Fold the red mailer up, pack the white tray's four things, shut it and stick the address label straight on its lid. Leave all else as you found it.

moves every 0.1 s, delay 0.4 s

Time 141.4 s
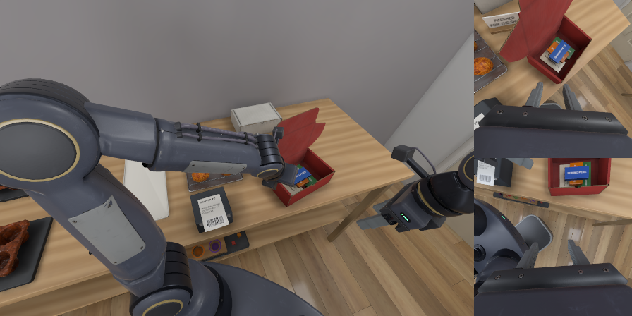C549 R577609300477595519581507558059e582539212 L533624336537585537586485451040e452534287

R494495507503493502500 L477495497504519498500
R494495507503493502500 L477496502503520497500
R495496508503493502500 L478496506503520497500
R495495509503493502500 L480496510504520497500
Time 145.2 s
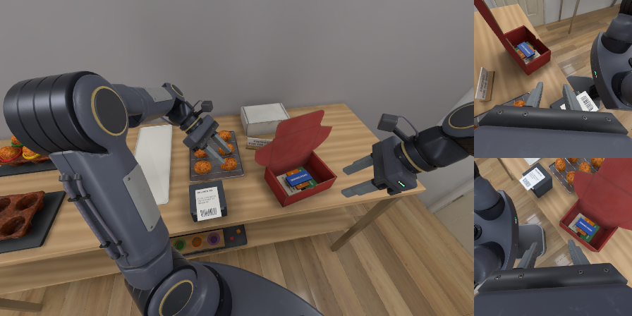C549 R566601318454587518538501592059e580536229 L492617352566570473463499407040e450538300

B511430574
B511430574
B512428577
B511429575
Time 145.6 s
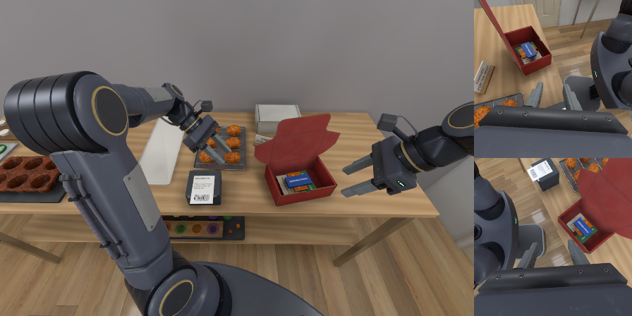C549 R566601318454587518538500592059e583536230 L492617352566570473463499407040e452538299

B511431573
B510435568
B509439564
B507446557
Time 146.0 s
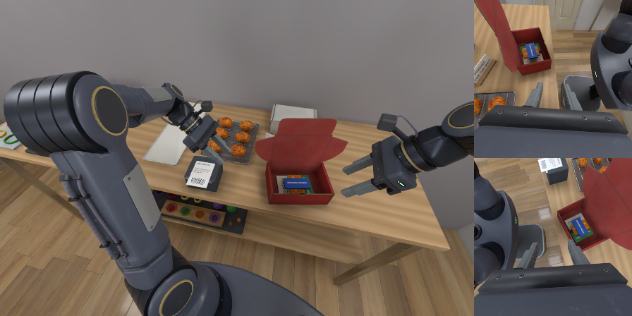C549 R566601318454587518538500592059e579536230 L492617352566570473463499407040e449538302

B507451553
B506457546
B504465537
B503473528
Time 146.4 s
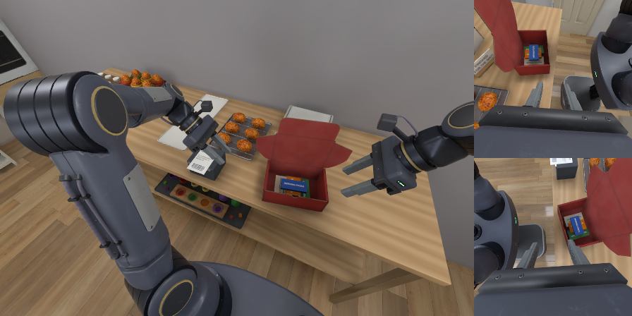C549 R566601318454587518538501592059e579536230 L492617352566571473463499407040e449538301

B502482519
B501490510
hold
hold
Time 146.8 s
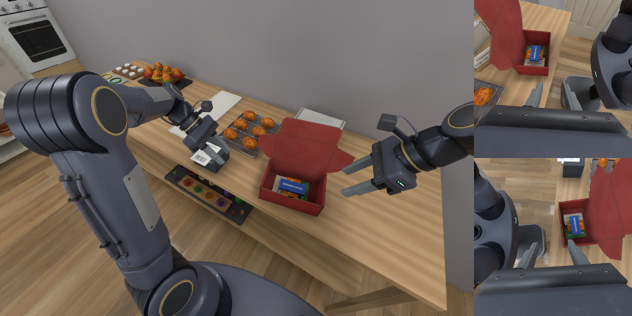C549 R566601318454587518538501592059e582536231 L492617352566571473463499407040e450538299

hold
hold
hold
hold
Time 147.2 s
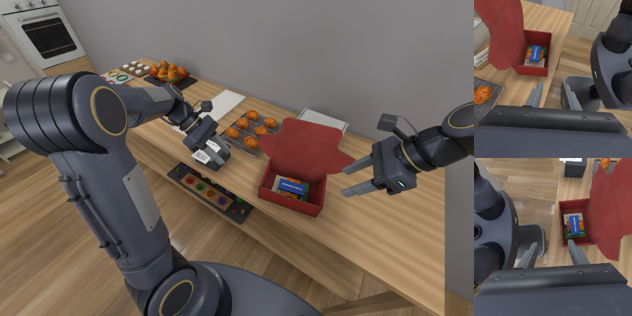C549 R566601318454587518538500592059e582536230 L492617352566571473463499407040e451538299

Le490502500
Le483503500
Le483503500
Le486503501
Le487503500
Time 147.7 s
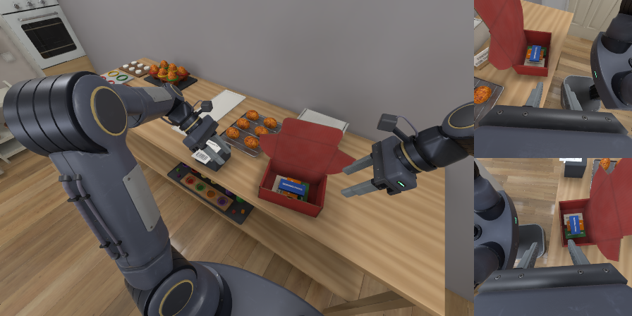C549 R566601318454587518538500592059e582536230 L492617352566571473463499407040e451538299

Le488504501
Le488504501
Le488504501
Le488504501
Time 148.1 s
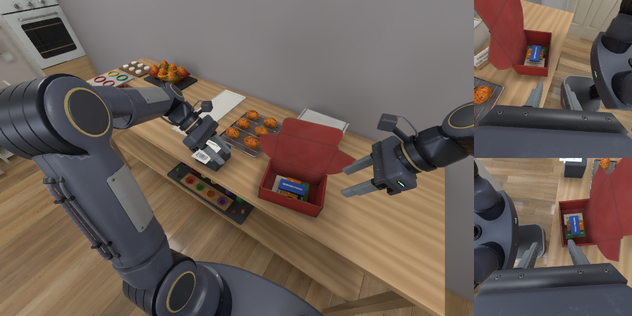C549 R566601318454587519538500592059e582536230 L492617352566571473463499407040e443540298

Le489504501
Le489504501
Le488505501
Le488505502
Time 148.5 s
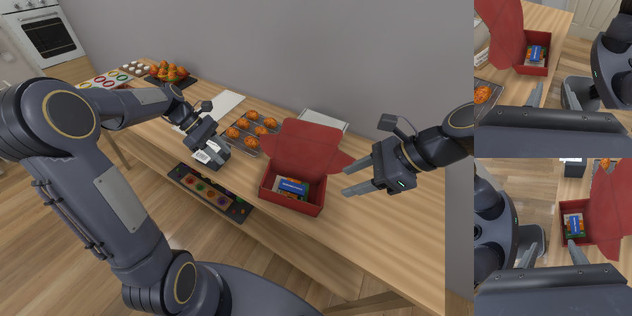C549 R566601318454587518538500592059e582536230 L492617352566571473463499407040e438541299

Le488506502
Le487506502
Le487507502
Le486508502
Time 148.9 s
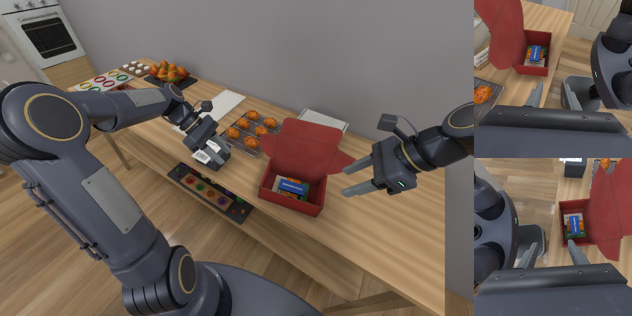C549 R566601318454587518538500592059e582536230 L492617352566571473463499407040e434542299

Le485509503
Le484510503
Le483511504
Le481513505
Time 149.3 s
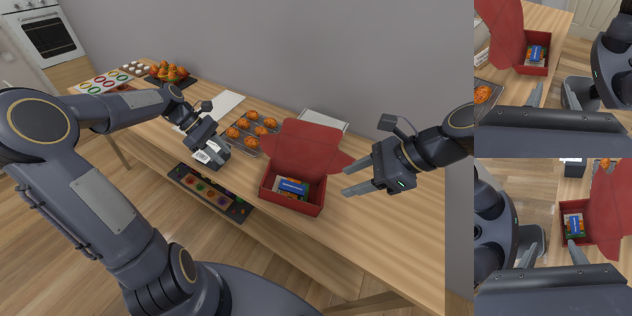C549 R566601318454587518538500592059e582536230 L492617352566571473463499407040e429545299

Le480515505
Le479518506
Le483516505
hold
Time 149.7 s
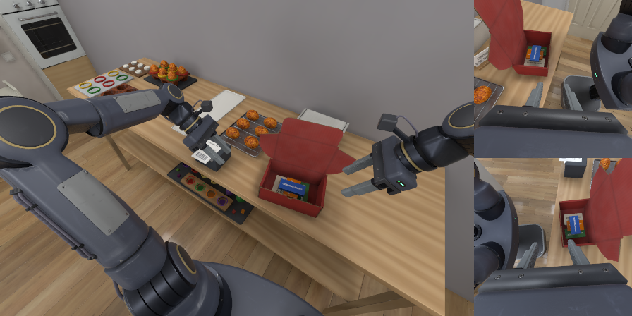C549 R566601318454587518538500592059e582536230 L492617352566571473463499407040e420550301

hold
R499498501 L503499500500500500496
R490494515 L515498510
R480490531 L528497521
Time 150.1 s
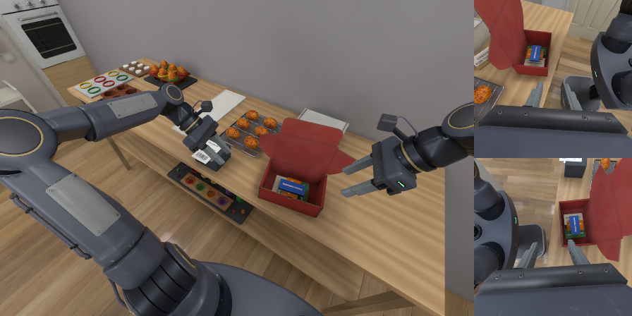C549 R566601318454587518538501592059e583536230 L492617352566571473463499407040e414556302

R475489541 L535497527
R474488541 L536497527500500499500
R475487539 L537497526
R475488539 L536497525
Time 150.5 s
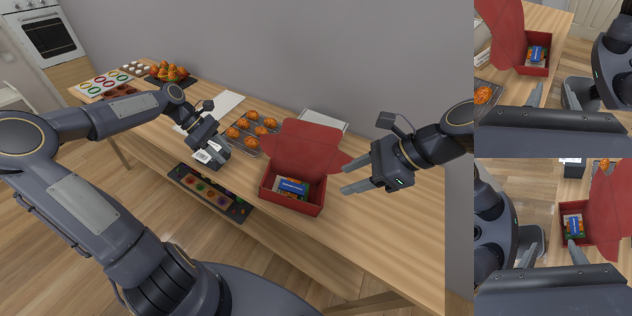C549 R564600321454587519538500592059e582536233 L495616354566570473463499407040e414557306

R478490541 L536496525
R480493542 L535496526
R484496545 L536497526
R488499545 L533497524500500499500
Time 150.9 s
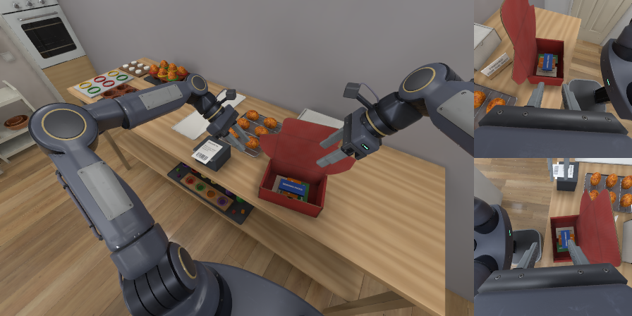C549 R552594340454587518538501593059e578538253 L512616367566570472462499407036e424566325

R490500546501500500500 L521498514
R491501543 L508499504
R494501527
hold
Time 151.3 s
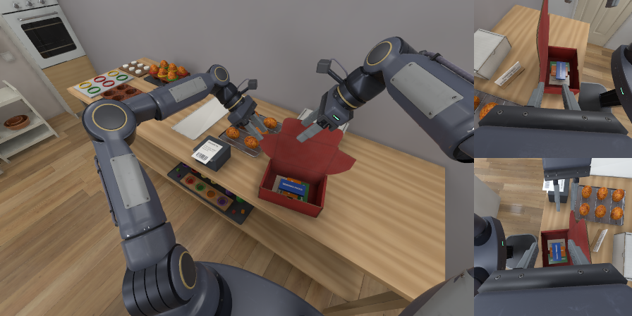C549 R545592357454587518538501593059e574542267 L525615377566570472462499407036e434571334

hold
R501498498501500501500
R500499499
R500501499 L502501498500500500486
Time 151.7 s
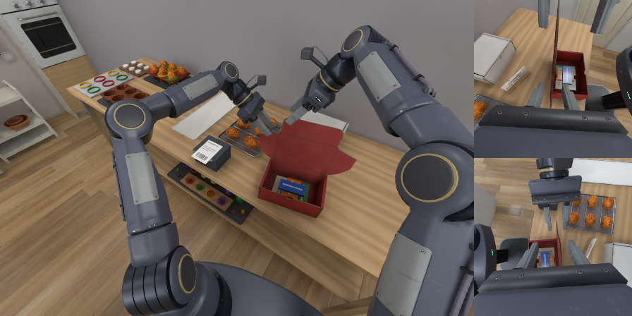C549 R541593373454587518538501593059e569553285 L530614381567569472462499407036e440573337

R500507498 L512510495499500501500
R500513497 L523521492498500501500
R500516497 L528527490497500502500
R500516497501500500500 L527527490
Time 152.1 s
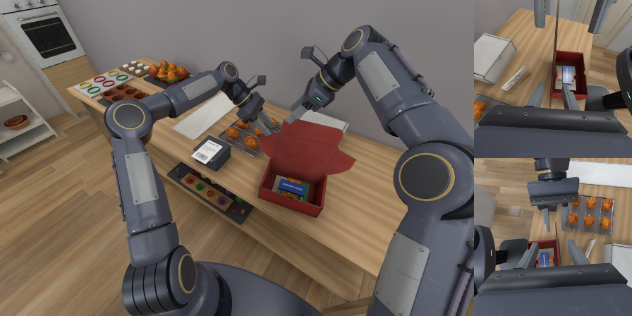C549 R541592374454587519538500593059e569553285 L530614381567569472462499407036e439573338

R500509498 L516515493499500501500
hold
L500499498
L500499499500499500478
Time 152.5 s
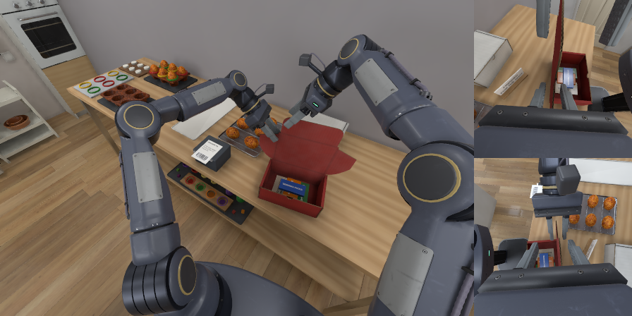C549 R541597373453587519538500593059e570552284 L538622378565570470462496408022e444576341

hold
L500499499500500500500
hold
R500499496
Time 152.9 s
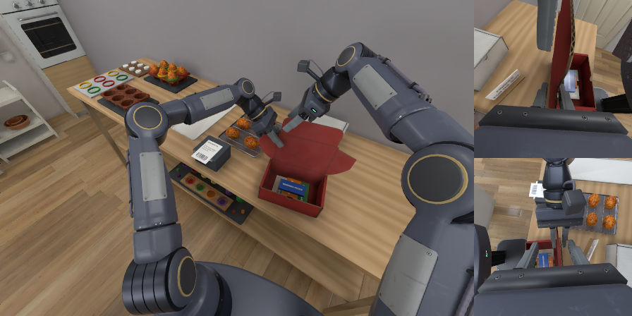C549 R541600373453586519538499593059e570552283 L542626377565570469462494408015e446578342

R495500485e498491489
R491502475e498484479
R490504473
R491508477
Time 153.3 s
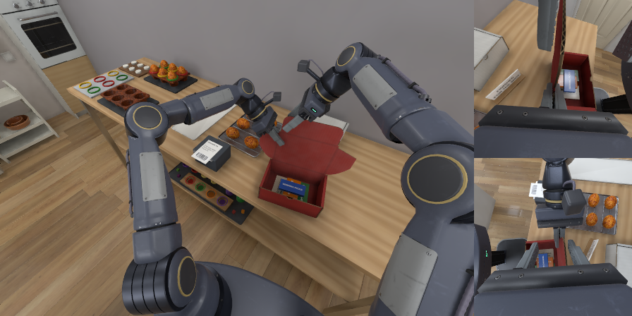C549 R541600373454586519538500593059e570551283 L542626377565570470463494407003e446578342

R492511481
R494514483
R495518486
R496520488
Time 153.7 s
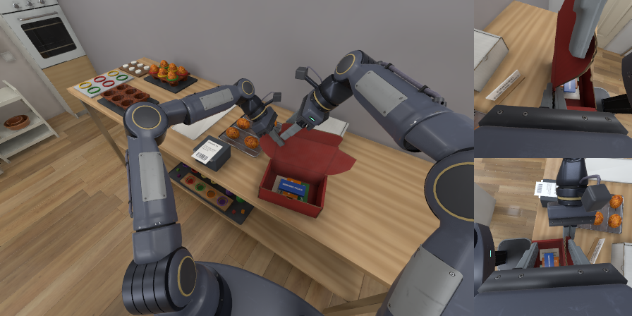C549 R538601365454586520538499593060e570546276 L542626377565570470462495408003e446578342

R497520491
R498520494
R499520497
R501518500
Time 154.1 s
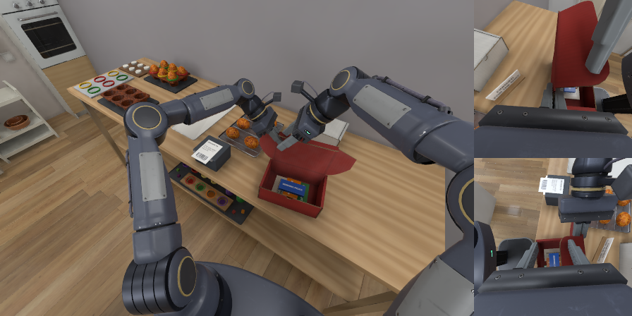C549 R535608359454586520538498593060e571543270 L542626377565570470462495408003e446578342

R501512500
R500504499
R500491499
R501479499 L500499499500500500540
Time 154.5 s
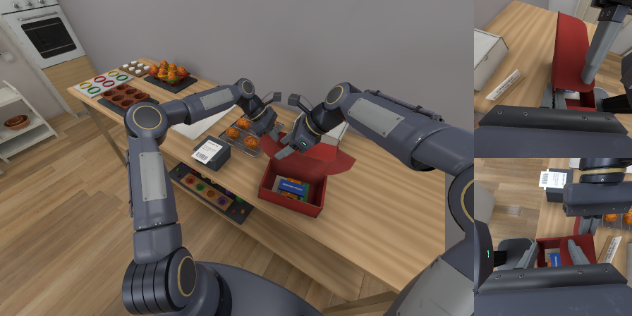C549 R535616359453586520538498593060e572544271 L542626377565570470462495408003e446578342

R509471502 L500499499500500500540
R519469503499500500521 L500499498500500500540
R531472497499503501500 L500499499500500500540
R538478488499506501500 L499499499500500500540
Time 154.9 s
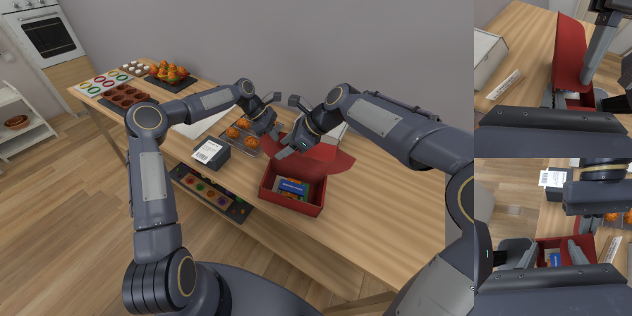C549 R535612359454586520538499593059e571544271 L542626377565570470463494407003e446578342

R545486484500508500500 L495494500500500500540
R547494485499508500500e511495483 L490488503500500500537
R547499486499508500500 L488486505500499501500
R548501487499508500500 L487486506500497502500
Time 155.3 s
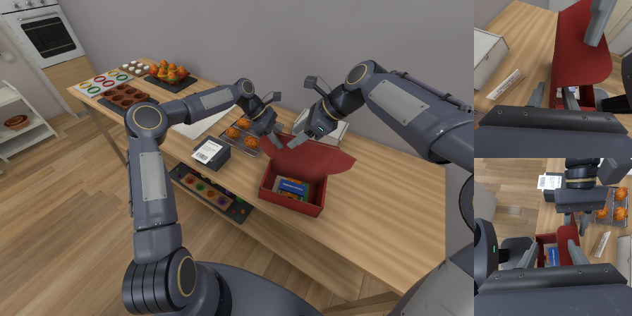C549 R547601357454586520542501591059e575543267 L542626377565570470463494407043e446578342

R548501486499508500500 L487487504501492505500e494489492
R549501486499509500500 L486488504502487508500
R548500486499509500500 L484492502502485510500
R548502487499508500500 L483497500502485510500
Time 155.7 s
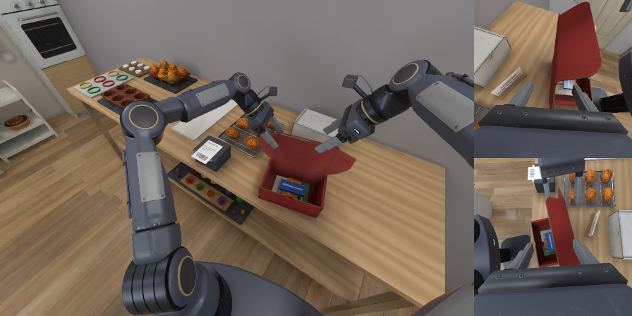C549 R564600353456586525551501586080e579541261 L538622379565570470464494407080e445576341

R544510491499508500500 L485505498502485510500
R535520495499508500500 L487511496501485510500
R514531504499508500500 L489513494501485510500
R495539512499508500500 L489513494502486509500
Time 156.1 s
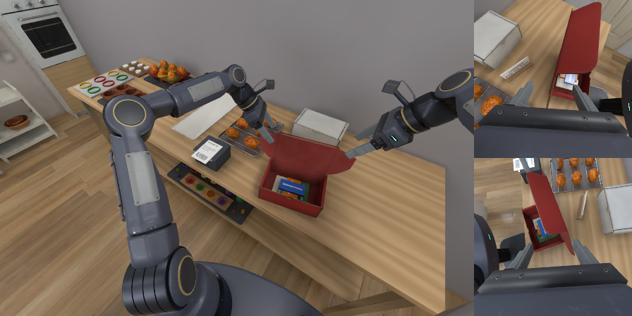C549 R585600347459587529561503579080e584541256 L532618381560578483482493402080e442569336

R483542515499508499500 L493508496501491505500
R482541515499508499500e493505518
R489525509499505500500e495503513 L499500499500500501500
R497508502500502500500e498501505
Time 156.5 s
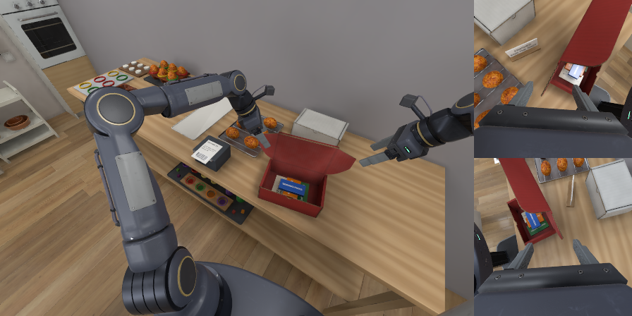C549 R596611348462587532570504571080e588543257 L526623379550586497505494400080e440560328

hold
hold
hold
hold
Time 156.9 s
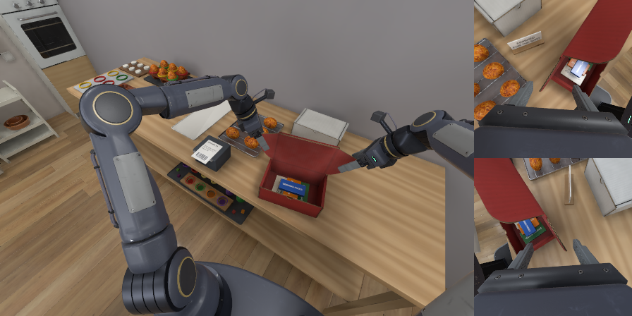C549 R590625353466588533576505565080e586545263 L525624379547588500511495401080e441558325

R499499499
L500499499
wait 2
R498499496502500499470 L499500496502500499471
R497499493504500499460 L498500493504500499460
R498499494503500499460 L498499494503500499460
